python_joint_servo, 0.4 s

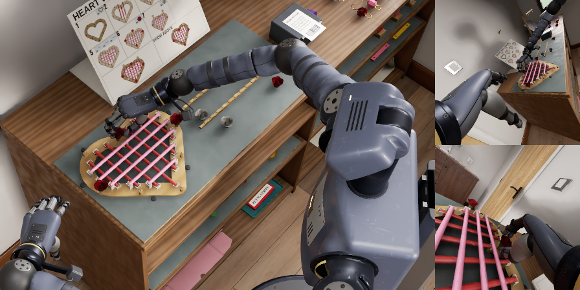R joints 38 57 -60 71 -15 22 77, 632 -338 51, 46 31 -83, 69 47 55, 30, tips 14 25 124, 24 69 125, 6 70 125, -10 42 58, -22 41 53. L joints 71 18 -46 45 108 -81 -70, 660 70 247, -3 -40 -91, -5 91 -40, 96, tips 15 12 123, 21 -106 124, 4 -106 125, -13 -107 122, -28 -104 102. Torso joints 709. Camera 296 711 1621, 3 -56 -83, -99 -14 5
right.servo_j([0.669, 0.996, -1.052, 1.234, -0.269, 0.390, 1.343])
right.gripper.move(0.030)
right.move_thumb(0.014, 0.025, 0.124)
right.move_index(0.024, 0.069, 0.125)
right.move_middle(0.006, 0.070, 0.125)
right.move_ring(-0.010, 0.042, 0.058)
right.move_little(-0.022, 0.041, 0.053)
left.servo_j([1.237, 0.313, -0.807, 0.780, 1.884, -1.422, -1.218])
left.gripper.move(0.096)
left.move_thumb(0.015, 0.012, 0.123)
left.move_index(0.021, -0.106, 0.124)
left.move_middle(0.004, -0.106, 0.125)
left.move_ring(-0.013, -0.107, 0.122)
left.move_little(-0.028, -0.104, 0.102)
torso.move(0.709)

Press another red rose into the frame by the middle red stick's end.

right.servo_j([0.998, 1.107, -1.467, 1.348, -0.465, 0.303, 1.711])
right.gripper.move(0.032)
right.move_thumb(0.015, 0.023, 0.124)
right.move_index(0.024, 0.070, 0.125)
right.move_ring(-0.010, 0.040, 0.065)
right.move_little(-0.021, 0.039, 0.057)
